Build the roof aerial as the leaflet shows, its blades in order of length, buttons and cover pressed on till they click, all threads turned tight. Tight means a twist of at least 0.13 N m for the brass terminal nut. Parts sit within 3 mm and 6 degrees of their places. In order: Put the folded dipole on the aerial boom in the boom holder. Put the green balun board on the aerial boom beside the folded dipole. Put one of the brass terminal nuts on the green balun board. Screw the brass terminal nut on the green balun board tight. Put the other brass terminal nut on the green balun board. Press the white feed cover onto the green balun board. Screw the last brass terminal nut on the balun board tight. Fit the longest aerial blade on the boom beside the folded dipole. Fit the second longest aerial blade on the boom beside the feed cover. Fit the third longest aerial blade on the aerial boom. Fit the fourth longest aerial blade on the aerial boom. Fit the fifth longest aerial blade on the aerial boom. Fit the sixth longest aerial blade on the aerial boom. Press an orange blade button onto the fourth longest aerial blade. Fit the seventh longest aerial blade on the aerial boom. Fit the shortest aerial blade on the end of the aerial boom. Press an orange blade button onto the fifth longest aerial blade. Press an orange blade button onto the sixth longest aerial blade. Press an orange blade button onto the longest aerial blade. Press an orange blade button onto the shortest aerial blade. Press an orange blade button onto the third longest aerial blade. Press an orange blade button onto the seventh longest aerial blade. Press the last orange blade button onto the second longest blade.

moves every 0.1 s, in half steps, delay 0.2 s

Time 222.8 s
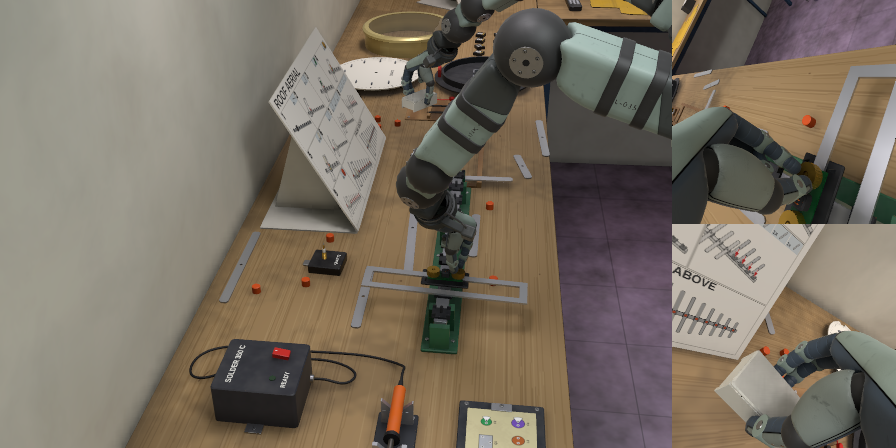C531 R537683684500600500434500575033t513516605i520561605m506561606r491536547e601593631 L538693535496600497429495430000t513470604i513452605m506463562r491466556e553590492

L502496494499548502500i499495501
L503492493500488500500
L502494494500432500500
L500496496500396500500i500502499
L500496496502384501500i501504499
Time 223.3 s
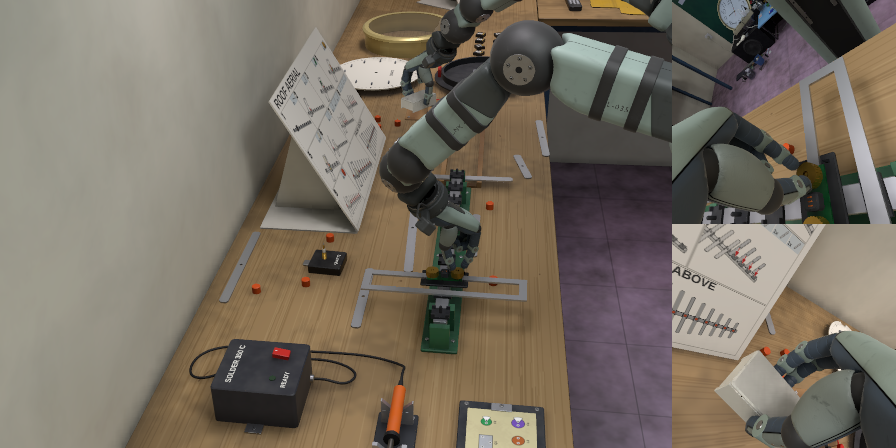C531 R537683684500600500434500575033t513516605i520561605m506561606r491536547e601593631 L538692535495600498405494468002t513470604i513448606m506463562r491466556e554595499

L501498498502384501500
L501498498500386500500
L501498498500386500500i500501500
L499498497499382502500e512472492
L499500497501390503500
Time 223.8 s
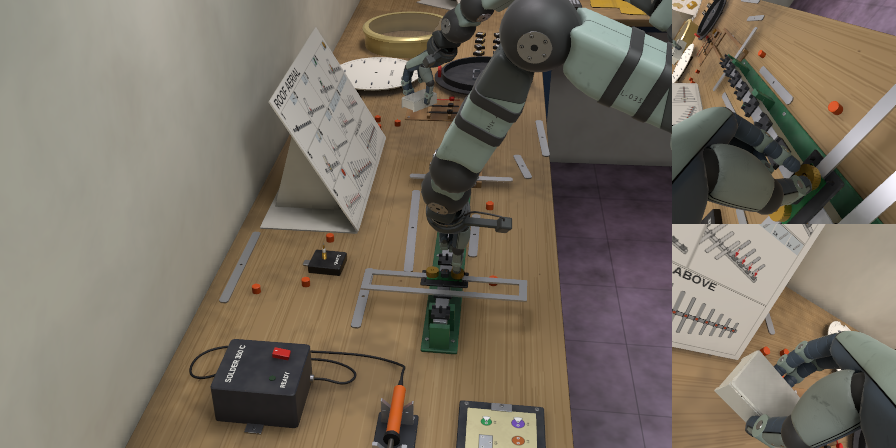C531 R537683684500600500434500575033t513516605i520561605m506561606r491536547e601593631 L537692534500600495491495401000t512470604i514451605m506463562r491466556e554583488

L499498497501398503500
L499498497502412501500
L499498497502444501500
L501498498
hold
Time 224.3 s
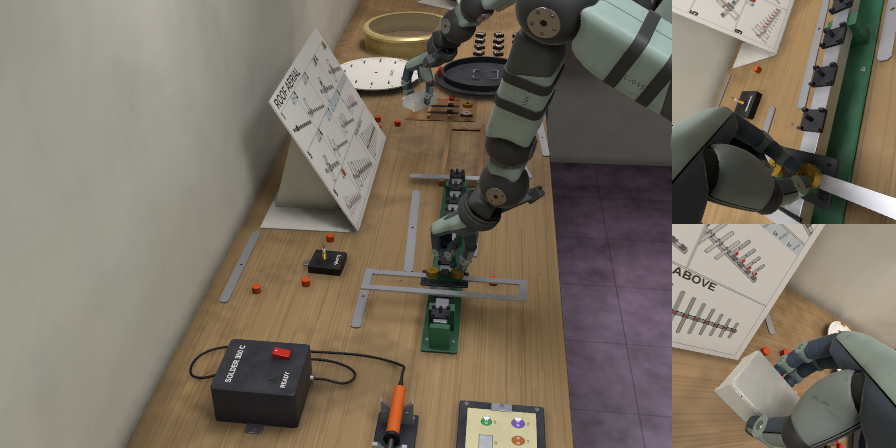C531 R537683684500600500434500575033t513516605i520561605m506561606r491536547e601593631 L537692534504600497573496432000t512470604i513451606m506463562r491466556e559577493

L500500496
hold
hold
L503508499
L503516497500506500500
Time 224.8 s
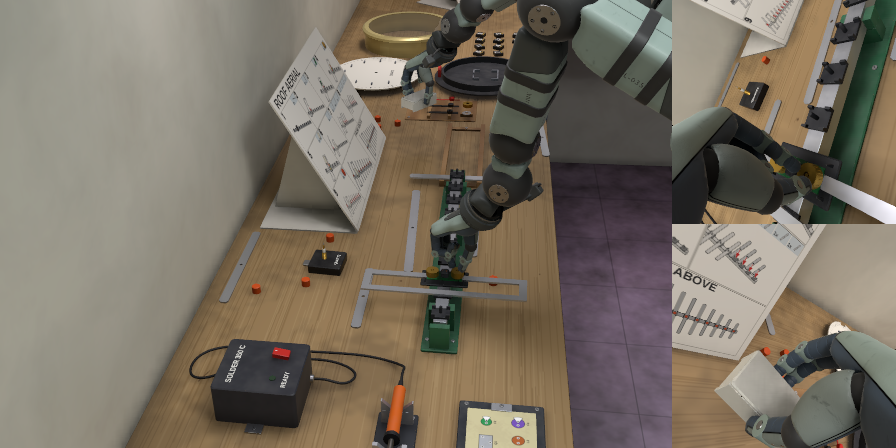C531 R537683684500600500434500575033t513516605i520561605m506561606r491536547e601592631 L537692534504600498576496435000t512470604i513451606m506463562r491466556e560577494

L503514497500538500500
L504512495498574499500
L504512495498596499500i499497501
L504510495498610499500i499496501
L504510495498618499500
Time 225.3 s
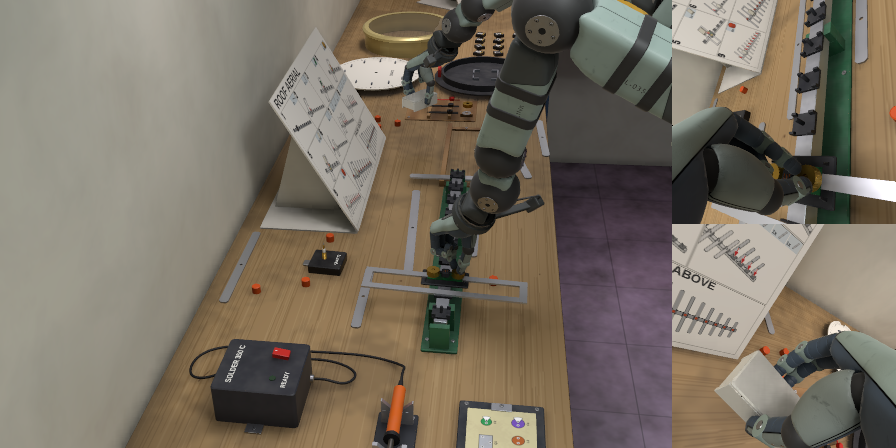C531 R537683684500600500434500575033t513516605i520561605m506561606r491536547e601593631 L537693535501600496548496412000t512471605i514454605m506463562r491466556e557579490

L502510494498620499500t500499500i499495502
L503510493498618499500
L503510493500618500500i499494502
L505512493500618500500
L505512493497620501500
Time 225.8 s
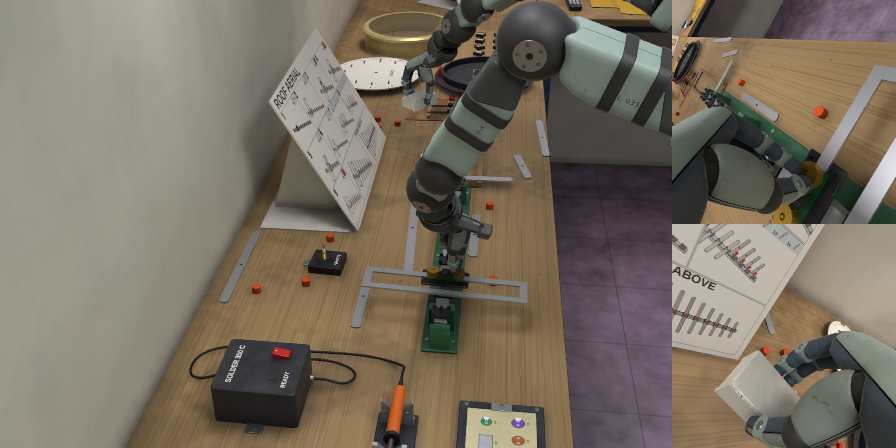C531 R537683684500600500434500575033t513516605i520561605m506561606r491536547e601593631 L537693535496600496446495416000t513470605i513453605m506463562r491466556e553587490

L503506493497594501500t500501500i499495501
L502496494498546499500
L502494494500486500500
L502494494500430500500i500498500
L501494496500396500500i500501499
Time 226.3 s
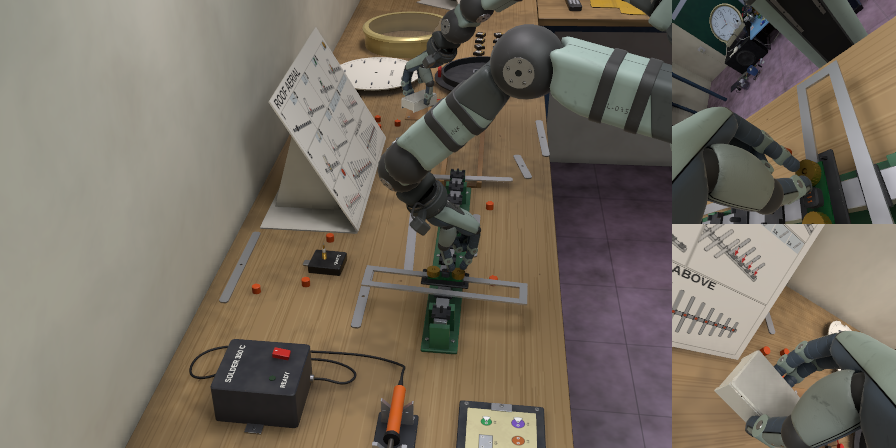C531 R537683684500600500434500575033t513516605i520561605m506561606r491536547e601593631 L537693535495600499404495473002t513470605i513449606m506463562r491466556e554597500

L503496499500384500500i500503499
L501498498500384500500
L501500498501384503500i500502500
L499500497501384503500
L499498497500384500500
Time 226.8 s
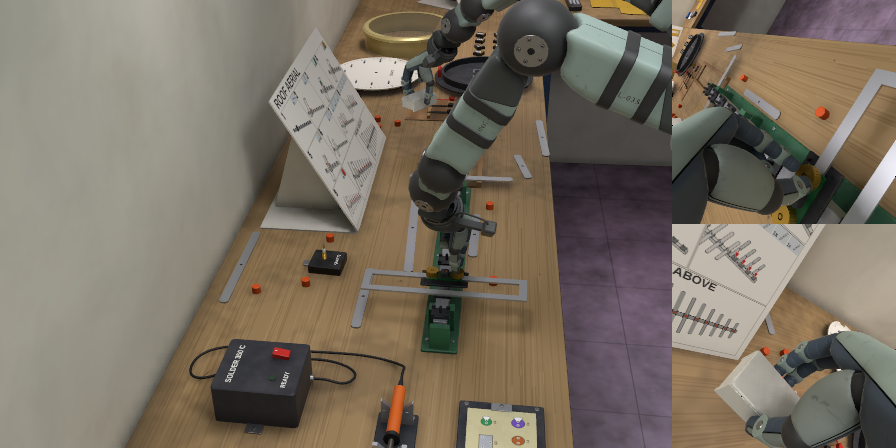C531 R537683684500600500434500575033t513516605i520561605m506561606r491536547e601592631 L537692534498600495469495405001t513470605i513450606m506463562r491466556e554585490

L499498497500390500500e518478516
L499498497501398503500
Rt503527492i498487497m499487495 L499498497501412503500
L501506498502446501500
L501516496500486500500
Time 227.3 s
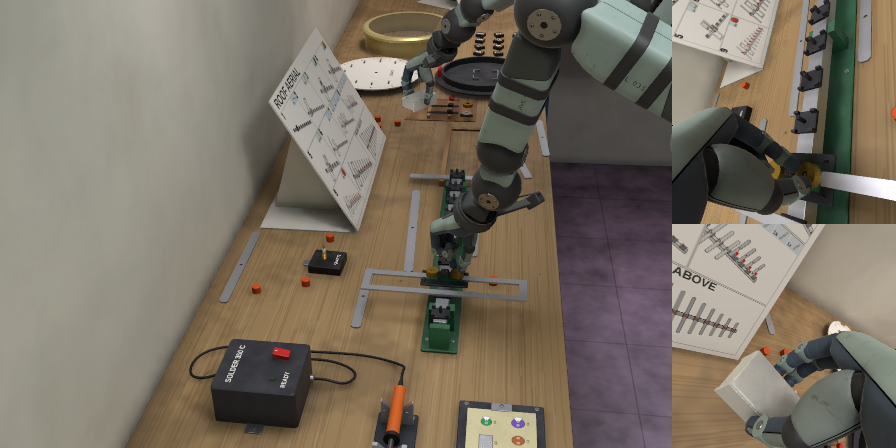C531 R537683684500600500434500575033t513516605i520561605m506561606r491536547e601593631 L537692534503600496565495424001t513470605i513451606m506463562r491466556e558577491

L501514496500534500500
L502512494498574499500
L502512494499598497500t500499500
L502512494498610499500i500496501
L502512494498618499500
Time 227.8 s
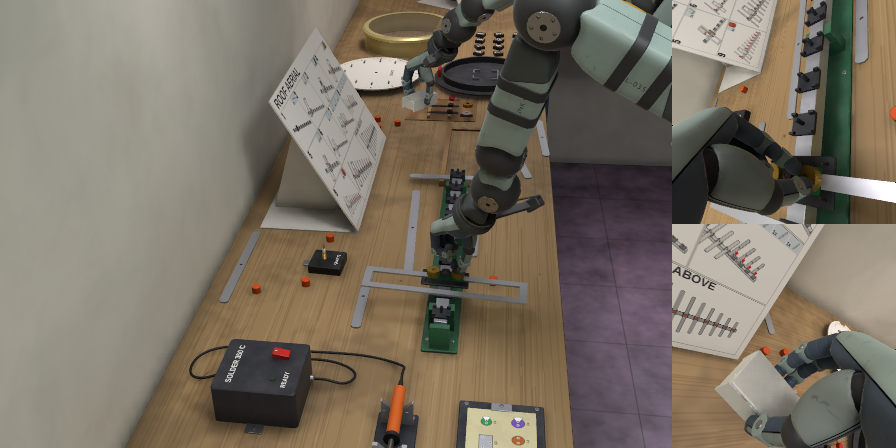C531 R537683684500600500434500575032t514516605i520561605m505560606r491536547e601593631 L537693535502600496548496412000t513471605i514454605m506463562r491466556e558579491

L503510493498620499500i499495501
L503510493500620500500i499494502
L503510493500622500500
L501510492500620500500t499500500
L500510494499620502500i499495501
